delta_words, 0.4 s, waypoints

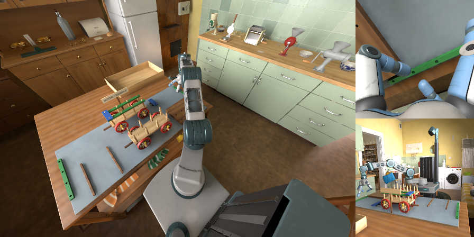R 37 639 799, 0 100 0, 51 0 86, 27, tips 0 -23 126, 122 0 139, 0 24 125, -123 0 139. Base. Camera 1490, 0 79 62, 100 0 0

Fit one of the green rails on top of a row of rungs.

R right 16 down 29 away 34 cw 4 open 2t500499501i502500499m500501501r499500498 B500500500
